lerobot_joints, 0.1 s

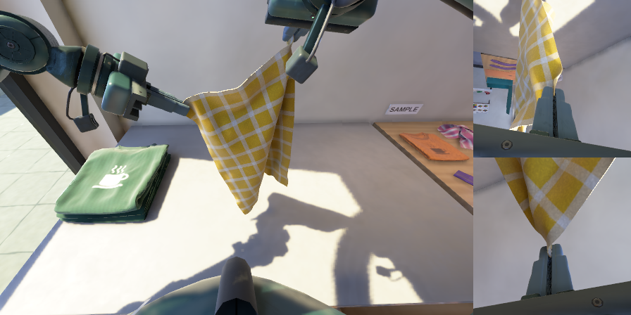R joints 113 32 -70 119 -121 101 -98, 474 -92 1296, 89 2 -45, 2 100 10, 2. L joints 105 63 -84 119 113 -49 -19, 445 108 1177, 36 -74 -57, 93 33 16, 2. Torso joints 403. Base. Head 0 41. Camera 113 0 1338, 75 0 -66, 0 -100 0
{"right_j1.pos": 113.0, "right_j2.pos": 32.5, "right_j3.pos": -69.5, "right_j4.pos": 118.9, "right_j5.pos": -121.1, "right_j6.pos": 101.0, "right_j7.pos": -97.7, "right_grip.pos": 2, "left_j1.pos": 105.4, "left_j2.pos": 63.4, "left_j3.pos": -84.3, "left_j4.pos": 119.2, "left_j5.pos": 112.6, "left_j6.pos": -48.7, "left_j7.pos": -19.0, "left_grip.pos": 2, "t1.pos": 402.6, "forward.pos": 0.0, "left.pos": 0.0, "turn_left.pos": 0.0, "pan.pos": 0.0, "tilt.pos": 41.4}

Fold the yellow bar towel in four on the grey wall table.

{"right_j1.pos": 116.8, "right_j2.pos": 30.5, "right_j3.pos": -72.2, "right_j4.pos": 114.1, "right_j5.pos": -113.9, "right_j6.pos": 103.7, "right_j7.pos": -93.9, "right_grip.pos": 3, "left_j1.pos": 107.1, "left_j2.pos": 62.8, "left_j3.pos": -84.0, "left_j4.pos": 118.8, "left_j5.pos": 112.3, "left_j6.pos": -51.5, "left_j7.pos": -19.0, "left_grip.pos": 0, "t1.pos": 402.9, "forward.pos": -0.3, "left.pos": 0.0, "turn_left.pos": 0.0, "pan.pos": 0.0, "tilt.pos": 41.4}
